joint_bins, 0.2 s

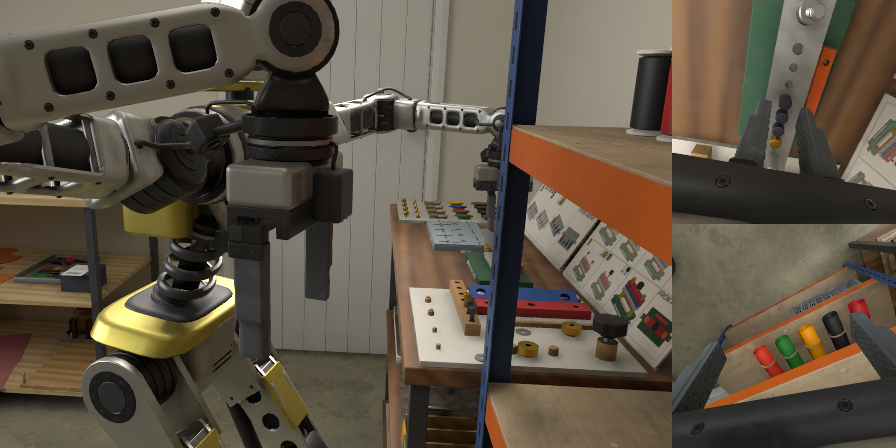R joints 27 103 -7 121 -69 102 -151, 291 -391 221, 0 0 -100, 0 100 0, 110. L joints 120 79 -120 99 -85 88 123, 401 441 110, 1 0 -100, 97 25 1, 23. Torso joints 343. Base. Camera 464 -788 399, -31 92 -24, 94 33 2

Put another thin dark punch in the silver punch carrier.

128 128 128 128 128 128 128 255 136 123 139 136 135 144 132 54 128 128 128 128
